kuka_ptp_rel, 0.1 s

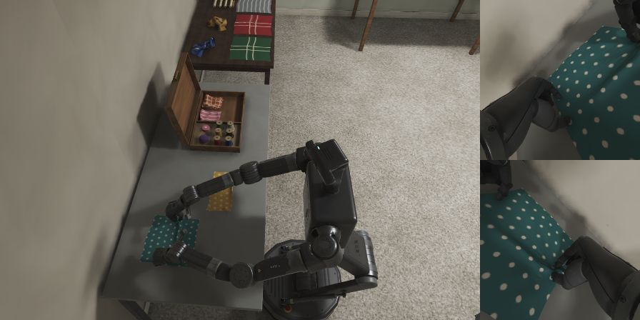R joints 66 1 -53 37 33 -53 24, 698 -51 815, 0 1 -100, 99 16 1, 6, tips 15 27 124, 16 53 126, 6 44 74, -10 40 66, -21 39 60. L joints 71 16 -70 40 58 -46 14, 706 160 815, 0 0 -100, -98 21 0, 26, tips 15 -18 124, 15 -75 125, 7 -44 74, -10 -40 66, -21 -39 60. Torso joints 290. Base. Camera 286 742 2336, 6 -62 -78, -100 -7 -2

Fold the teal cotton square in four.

R: GRIP(1.4)
R: SET_thumb({thumb_x 0.1, thumb_y 3.7, thumb_z -1.0})
R: SET_index({index_x 0.3, index_y -1.4, index_z -0.3})
L: GRIP(26.9)
